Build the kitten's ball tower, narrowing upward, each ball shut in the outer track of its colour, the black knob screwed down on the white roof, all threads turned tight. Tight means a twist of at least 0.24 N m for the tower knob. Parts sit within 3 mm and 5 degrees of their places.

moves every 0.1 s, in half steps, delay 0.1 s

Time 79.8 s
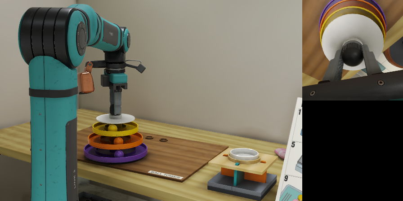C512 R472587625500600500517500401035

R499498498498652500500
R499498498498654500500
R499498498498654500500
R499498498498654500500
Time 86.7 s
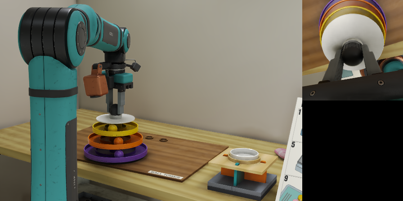C512 R472587625500600500570500428035

R500498498500652500500
R500498498498654500500
R500498498498654500500
R500498498498654500500
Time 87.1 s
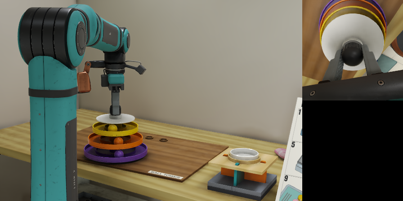C512 R472588625500600500497500400035

R501498496498654500500
R501498496498654500500
R501498496498654501500
R499498496498654501500
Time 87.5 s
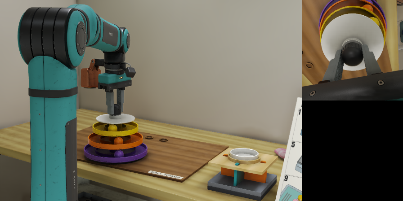C512 R472588625500600501424500435035

R499498496498654501500
R499498496500654502500
R499498496500652502500
R499498496500652502500
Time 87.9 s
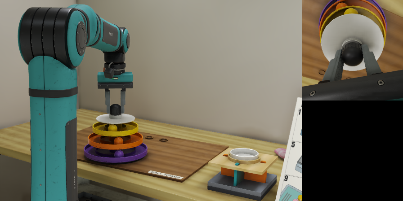C512 R472588625500600500401500511035

R499498496500652502500
R499498496500654502500
R499498496500654502500
R499498498500654502500
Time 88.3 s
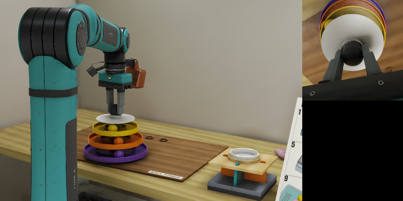C512 R472588625501600500440500580035

R499498498500654502500
R499498498500654502500
R499498498500652502500
R499498498500652500500
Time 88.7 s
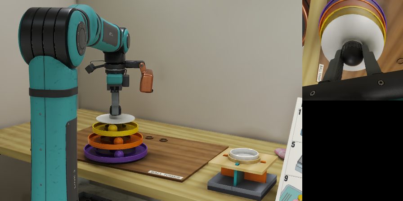C512 R472588625500600500518500598035

R499498498500652500500
R499498498500654500500
R499498498500654500500
R499498498500646500500
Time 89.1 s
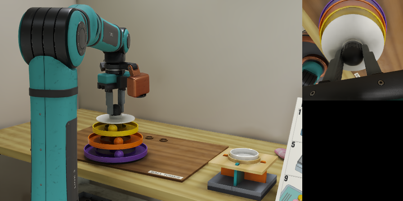C512 R472588625500600500584500554035

R499498498500608500500
hold
hold
hold
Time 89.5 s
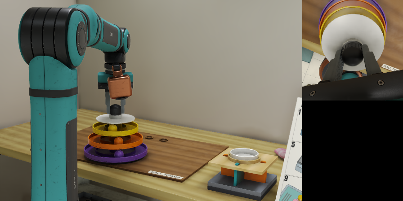C512 R472588625500600500599500511035

hold
hold
R499498498500494500510
R499498498500480500500
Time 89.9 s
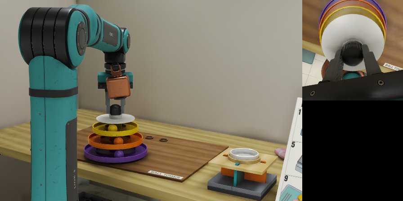C512 R472588625500600500599500510043

R500498498500442500500
R500496498502402500500
R500496498502370500500
R499496498502354500500
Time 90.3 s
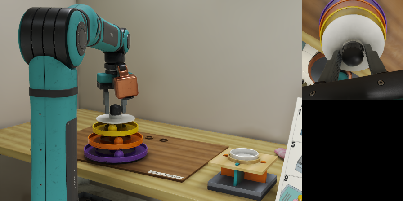C512 R472588625500600500587500549045

R499498496500350500500
R501498496500348500500
R500498498502348500500
R500496498502346500500
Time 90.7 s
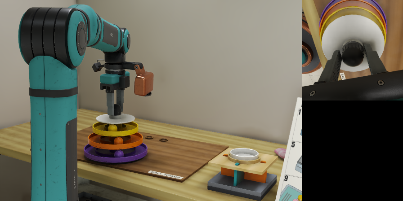C512 R472588625499600499525501597045

R499496498502346500500
R499496496502346500500
R499498496502348500500
R501498496502348500500
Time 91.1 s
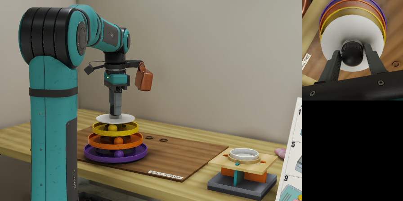C512 R472588625499600500446500584045

R500498498502348500500
R500496498502346500500
R499496498502346500500
R499496498502346500500
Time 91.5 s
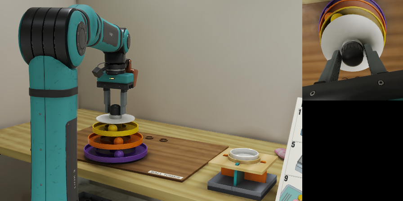C512 R472588625500600500402500518045

R499498498502348500500
R500498498500348500500
R500498498500348500500
R500498498500346500500
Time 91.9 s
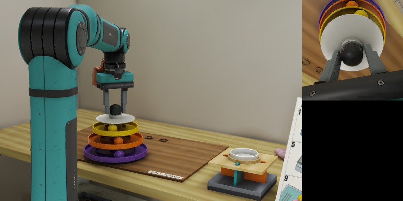C512 R472588625500600500420500441045

R500498498500346500500
R501498496500346500500
R501496496500348502500
R499496498500348502500
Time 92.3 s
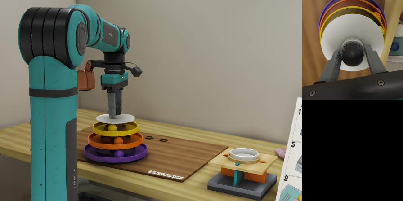C512 R472588625500600500489500401045

R499496498500348502500
R499498498502346500500
R500498498502346500500
R500498498502354500500
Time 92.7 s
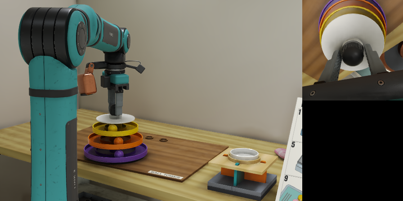C512 R472588625499600500565500424045

R500498498500392500500
hold
hold
R499496496500492498484
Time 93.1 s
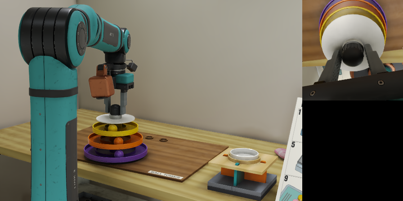C512 R472588625499600500592501461045

hold
hold
R499496498500500500500
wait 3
R499496496500546500500
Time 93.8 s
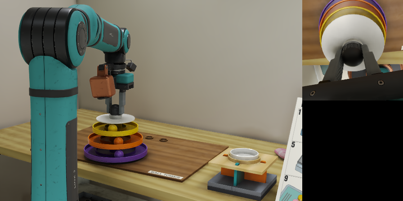C512 R472588625500600500593500462034

R499496496500590500500
R499496496500630500500
R499496496500646500500
R499496498498652500500
